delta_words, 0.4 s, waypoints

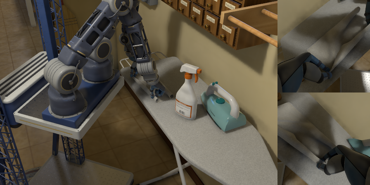R 60 925 1290, -28 96 2, 90 26 35, 0, tips 13 32 103, 14 45 104, 6 37 56, -8 35 50. L -43 924 1488, -33 85 -41, -82 -48 -32, 0, tips 12 -27 105, 15 -38 104, 5 -38 53, -9 -36 47. Camera 1825, -1 57 82, 100 2 0

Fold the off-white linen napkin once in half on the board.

R left 1 up 5 open 17t500486501i499515501m500500504r500498505 L up 5 open 18t500509500i497476501m500501507r500502507
